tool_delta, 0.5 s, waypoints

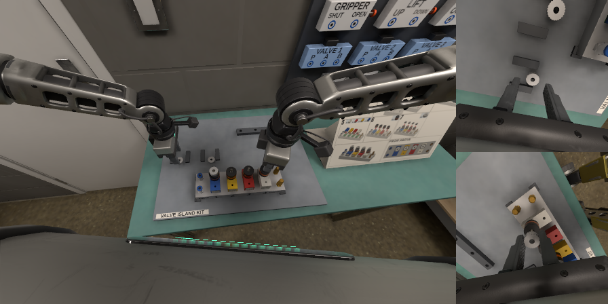R 114 377 206, 0 100 0, -29 0 -96, 24. L -178 447 276, 0 100 0, 9 0 -100, 41. Base. Head 4 57. Camera 1329, 0 84 54, 100 0 0

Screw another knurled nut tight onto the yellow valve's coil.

R500500507500500499477 L500501514500500500500 B500500500
